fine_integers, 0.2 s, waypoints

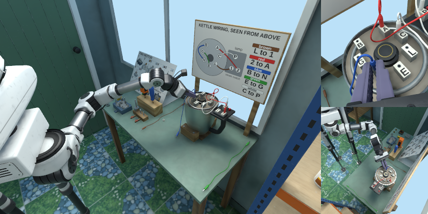R 838 250 237, 81 1 -59, 1 -100 -1, 7. Base. Camera 503 -428 726, 19 78 -60, 96 -27 -5
83752,24971,23710,-27876,-23,-14180,696,0,0,0

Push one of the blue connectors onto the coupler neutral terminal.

83966,25034,20731,-28178,-42,-13584,37,-65,42,6
